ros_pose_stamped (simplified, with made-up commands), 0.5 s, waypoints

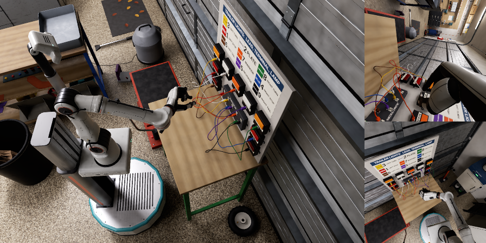R 582 174 378, 82 32 -47, -37 93 0, 9, tips 21 45 177, 22 88 178, 9 62 105, -14 57 94, -30 55 85. Base. Camera 557 -707 1564, -2 53 -85, 100 -5 -5
pose: {position: {x: 0.5815, y: 0.1735, z: 0.3784}, orientation: {x: -0.162, y: 0.841, z: 0.095, w: 0.507}}
gripper: {position: 0.0087}
thumb: {thumb_x: 0.0211, thumb_y: 0.0450, thumb_z: 0.1765}
index: {index_x: 0.0222, index_y: 0.0880, index_z: 0.1780}
middle: {middle_x: 0.0090, middle_y: 0.0619, middle_z: 0.1054}
ring: {ring_x: -0.0139, ring_y: 0.0573, ring_z: 0.0939}
little: {little_x: -0.0304, little_y: 0.0551, little_z: 0.0847}
base: {forward: 0.0000, left: 0.0000, turn_left: 0.000}

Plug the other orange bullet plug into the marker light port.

pose: {position: {x: 0.5714, y: 0.1700, z: 0.3784}, orientation: {x: -0.163, y: 0.844, z: 0.095, w: 0.502}}
gripper: {position: 0.0088}
thumb: {thumb_x: 0.0212, thumb_y: 0.0454, thumb_z: 0.1766}
index: {index_x: 0.0221, index_y: 0.0877, index_z: 0.1777}
middle: {middle_x: 0.0090, middle_y: 0.0620, middle_z: 0.1055}
little: {little_x: -0.0297, little_y: 0.0553, little_z: 0.0841}
